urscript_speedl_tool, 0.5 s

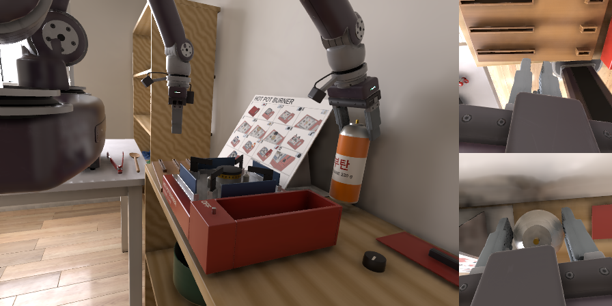R 307 63 618, 42 87 25, 50 0 -87, 65. L -150 115 795, 0 100 -1, 16 -1 -99, 14. Base. Camera 262, 2 22 98, 100 -7 0

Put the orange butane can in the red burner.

speedl(in_tool([-0.069, 0.057, -0.181, -0.03, -0.21, 0.07]), a=5) # right
rq_move(107) # right
speedl(in_tool([0.000, 0.001, 0.000, 0.00, 0.00, 0.00]), a=5) # left
rq_move(218) # left
set_base([0.000, 0.000, 0.000])
